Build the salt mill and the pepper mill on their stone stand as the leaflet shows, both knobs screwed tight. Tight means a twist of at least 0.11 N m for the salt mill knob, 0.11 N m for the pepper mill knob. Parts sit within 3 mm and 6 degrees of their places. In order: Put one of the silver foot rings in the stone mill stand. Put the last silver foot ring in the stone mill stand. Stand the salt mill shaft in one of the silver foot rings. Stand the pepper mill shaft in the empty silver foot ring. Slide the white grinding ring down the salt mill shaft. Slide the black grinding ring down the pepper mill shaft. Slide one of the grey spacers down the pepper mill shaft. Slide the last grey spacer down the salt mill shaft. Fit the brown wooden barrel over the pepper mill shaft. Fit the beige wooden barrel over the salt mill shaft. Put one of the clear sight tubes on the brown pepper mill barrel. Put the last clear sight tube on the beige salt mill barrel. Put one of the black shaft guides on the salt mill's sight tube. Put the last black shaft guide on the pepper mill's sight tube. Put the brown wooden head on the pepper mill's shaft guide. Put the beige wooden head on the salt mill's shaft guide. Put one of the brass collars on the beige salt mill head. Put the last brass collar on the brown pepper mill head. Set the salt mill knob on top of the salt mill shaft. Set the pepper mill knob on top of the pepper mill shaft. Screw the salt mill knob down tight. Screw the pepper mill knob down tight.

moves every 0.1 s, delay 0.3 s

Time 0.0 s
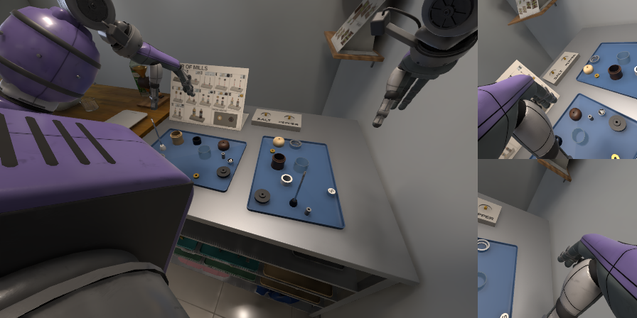C542 R584546338500600500566500575096t515488623i521606624m504606625r487607622e590507247 L458550365500600500434500425096t515512623i521394624m504394625r487393622e403547303 E541543

hold
B500500502
B501501508
B502501516
B504502525
B505503532
B505503539
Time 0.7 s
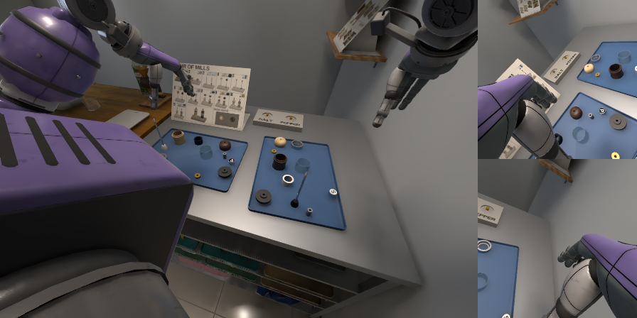C542 R584546338500600500566500575096t515488623i521606624m504606625r487607622e590507247 L458550365500600500434500425096t515512623i521394624m504394625r487393622e403547303 E541543

B506504546
B507505553
B508505560
B508505566
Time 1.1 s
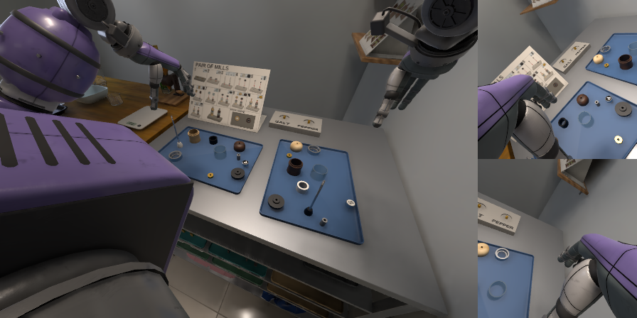C542 R583546338500600500566500575096t515488623i521606624m504606625r487607622e590507247 L458550365500600500434500425096t515512623i521394624m504394625r487393622e403547303 E541543

B509506572
B510507575
B510507578
B511507580
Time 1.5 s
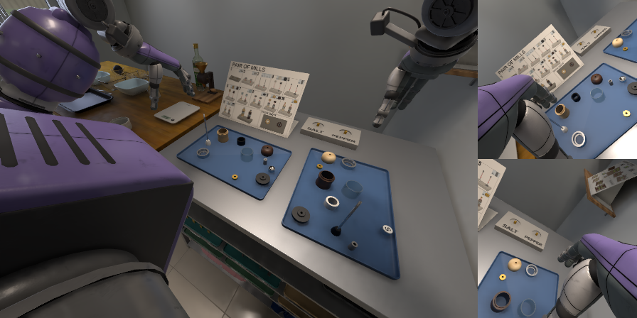C542 R583546338500600500566500575096t515488623i521606624m504606625r487607622e590507247 L457550365500600500434500425096t515512623i521394624m504394625r487393622e403547303 E541543

B511507583
B511507583
B511508583
B511508582
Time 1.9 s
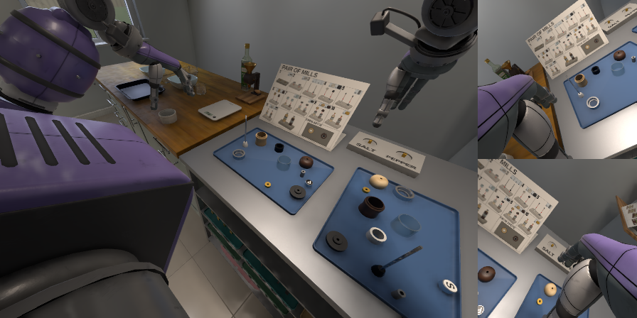C542 R583546338500600500566500575096t515488623i521606624m504606625r487607622e590507247 L458550365500600500434500425096t515512623i521394624m504394625r487393622e403547303 E541543

B510507581
B510507579
B510507576
B509506572
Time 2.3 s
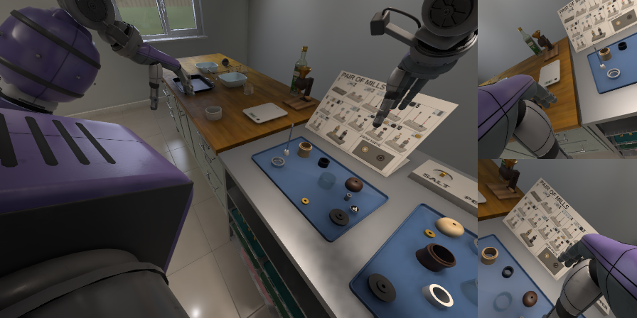C543 R583546338500600500566500575096t515488623i521606624m504606625r487607622e590507247 L458550365500600500434500425096t515512623i521394624m504394625r487393622e403547303 E541543

B509506569
B508505563
B507505557
B507504552
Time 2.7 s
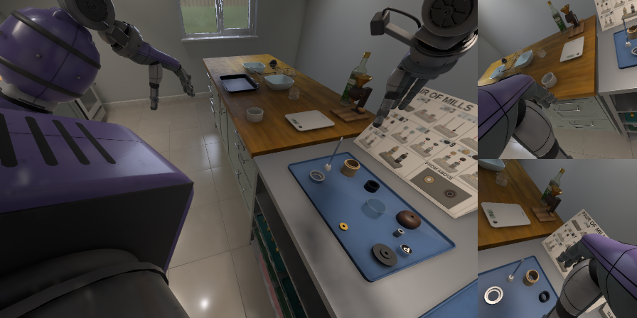C542 R583546338500600500566500575096t515488623i521606624m504606625r487607622e590507247 L458550365500600500434500425096t515512623i521394624m504394625r487393622e403547303 E541543

B506504545
B505503538
B504503530
B503502523
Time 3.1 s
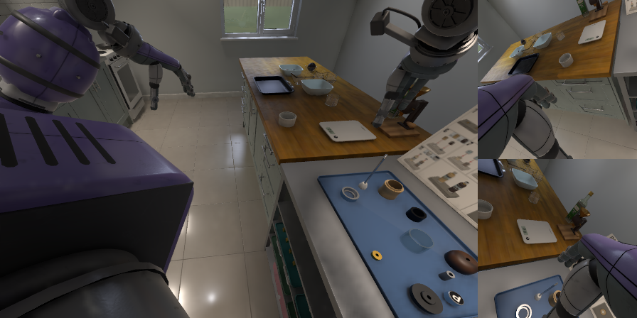C542 R583546338500600500566500575096t515488623i521606624m504606625r487607622e590507247 L458550365500600500434500425096t515512623i521394624m504394625r487393622e403547303 E541543

B502501514
hold
hold
hold
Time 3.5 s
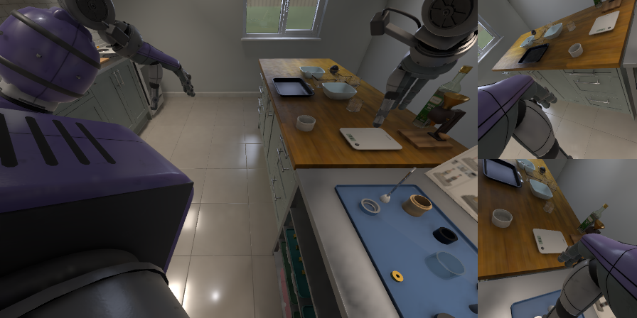C542 R584546338500600500566500575096t515488623i521606624m504606625r487607622e590507247 L458550365500600500434500425096t515512623i521394624m504394625r487393622e403547303 E541543

hold
hold
R500504501 L500503501e502503502
R501514501499500501500e505512504 L501511501499500501500e507517506
R502525501e511522506 L501521501e512531509
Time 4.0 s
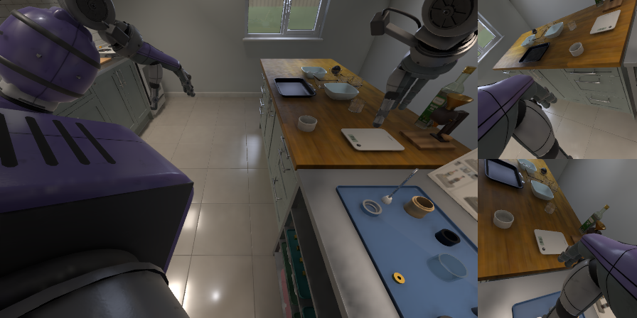C542 R583546338500600500566500575096t515488623i521606624m504606625r487607622e590507247 L458550365500600500434500425096t515512623i521394624m504394625r487393622e403547303 E541543

R502528501499500501500e513527506 L501526501499500501500e513539509
R500527500e513528505 L500527500e513541508
R499517500e510522503 L500520500e511535507
R499516499e508520503 L500517499500500499500e509530507
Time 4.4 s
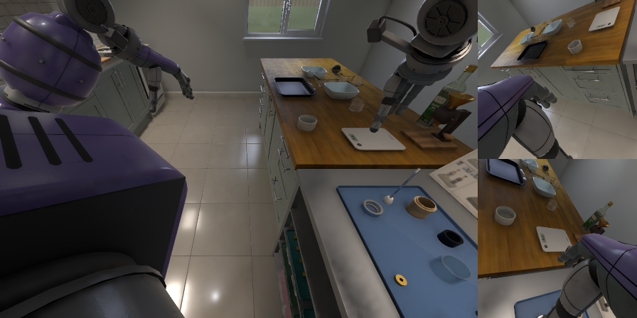C542 R581549336499600499566502575096t515488623i521606624m504606625r487607622e592511246 L455552363499600499434498425096t515512623i521394624m504394625r487393622e404553303 E541543

R499513499501500499500e507519503 L500515499501500499500e508528507
R499512499e506520503 L499515499e509529508
R499505499501500499500e504515502 L499508499501500499500e509523510
R500499499 L499501500e506511507
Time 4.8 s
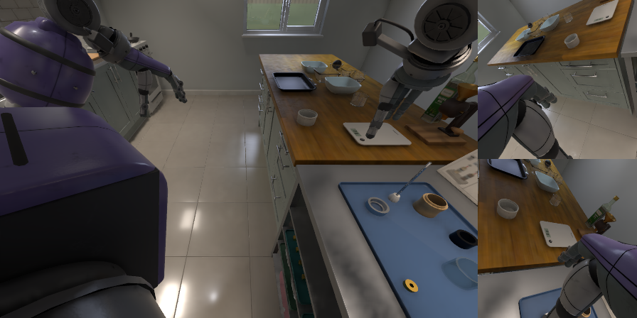C542 R578548331499600499566502575096t515488623i521606624m504606625r487607622e592510243 L452551358499600499434498425096t515512623i521394624m504394625r487393622e405557302 E541543

R500498499
hold
hold
hold
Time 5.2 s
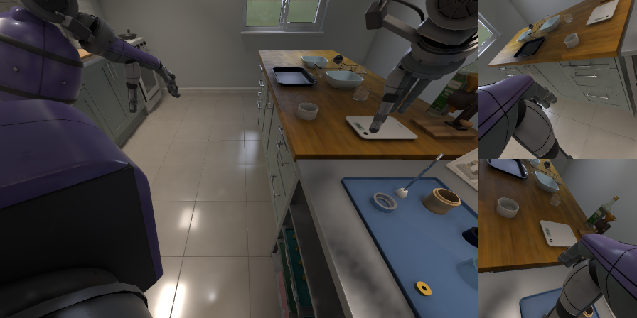C542 R575542329500600500566500575096t515488623i521606624m504606625r487607622e591506241 L449546356501600500434501425096t515512623i521394624m504394625r487393622e406556303 E541543

E496500
E481498
E455494
E424490
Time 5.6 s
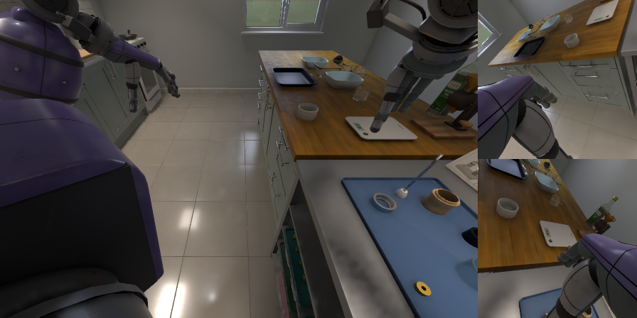C542 R575543329500600500566500575096t515488623i521606624m504606625r487607622e591507242 L449547356500600500434500425096t515512623i521394624m504394625r487393622e406556302 E541543

E395486
E369483
E350481
E339480
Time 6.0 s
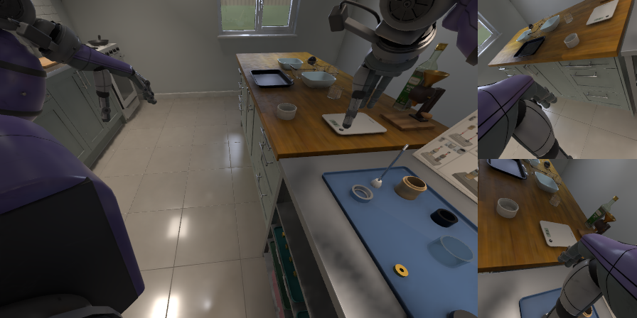C541 R553543341500600500549500587096t515488623i521606624m504606625r487607622e586507259 L424548342500600500451500413096t515512623i521394624m504394625r487393622e392557280 E529541

E336479
E341480
E355481
E377484
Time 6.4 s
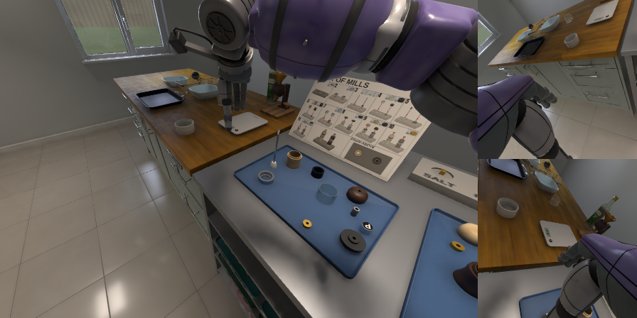C536 R475545348500600500488500599096t515488623i521606624m504606625r487607622e551509302 L372549272500600500512500401096t515512623i521394624m504394625r487393622e382559204 E493537

E405488
E437492
hold
hold
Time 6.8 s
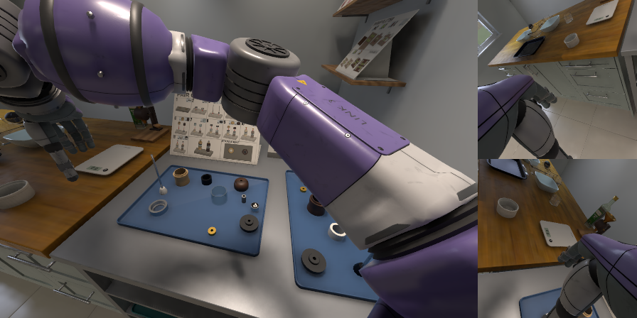C532 R415547315500600500437500578096t515488623i521606624m504606625r487607622e503511315 L367551195500600500563500422096t515512623i521394624m504394625r487393622e413561143 E461532

hold
hold
hold
hold
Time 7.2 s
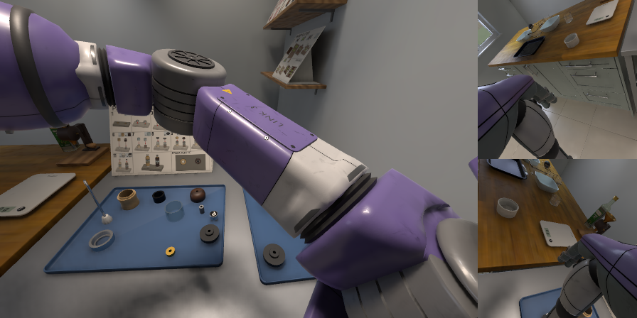C531 R398548294500600500422500562096t515488623i521606624m504606625r487607622e484512313 L377552166500600500578500438096t515512623i521394624m504394625r487393622e433561125 E449531

hold
Rm500499500
Ri498500500m500485500r500492501
Ri496500500m500453485r500462496
Ri495500500m501445465r502437471
Rm502457453r502446450
Ri498500500m502481463r503471453
Rr501495472
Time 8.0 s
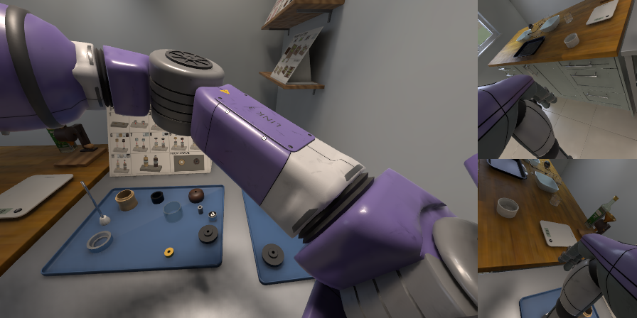C531 R398548293500600500422500562093t515488623i519606624m504587624r487594623e484512313 L377552166500600500578500438096t515512623i521394624m504394625r487393622e433561125 E448531

hold
Rr500501495
hold
R500501498498501501500
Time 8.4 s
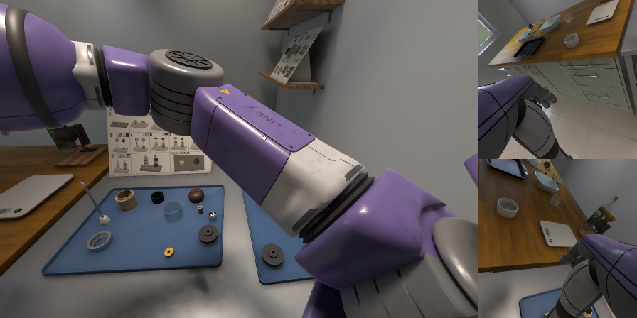C531 R398548293500600500422500562071t515488623i516605624m506543575r490540569e484512313 L377552166500600500578500438096t515512623i521394624m504394625r487393622e433561125 E448531

R500503495495502501500
R500505493490504501500e503499502
R500506490486506502500e504498503
R501506486482508503500e505500505
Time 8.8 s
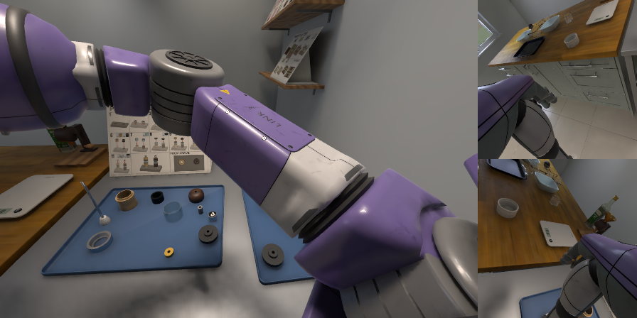C531 R398548293499600498422501563072t515488623i516605624m506543574r490540566e484512314 L377552166500600500578500438096t515512623i521394624m504394625r487393622e433561125 E448531

R501506482478510503500e507499506
R502507481473513502500e508502508
R502503479470516501500e509501508
R503502478466519500500e510501509
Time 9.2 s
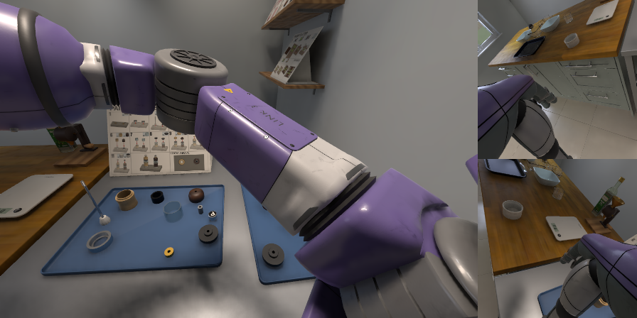C531 R398550288496598480427511568072t515488623i516605624m506543574r490540566e486512315 L378551166500600500578500438096t515512623i521394624m504394625r487393622e433561125 E448531

R503496479463522498500e513500510
R502493480458526495500e513501510
R501489482455529493500e512502510
R500484487452532490500e514502511
